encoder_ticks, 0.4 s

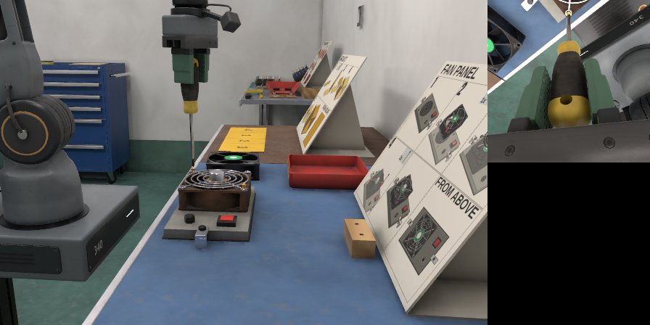R joints -11 -16 117 1 80 38, 336 55 236, -2 1 -100, -46 -89 0, 31. Torso joints 398. Base. Camera 503 -768 288, -8 97 -25, 100 9 1
1924,1862,3385,2055,2955,2482,31,398,0,0,2048

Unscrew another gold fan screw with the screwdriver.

1926,1859,3388,2059,2950,2822,22,398,0,0,2048
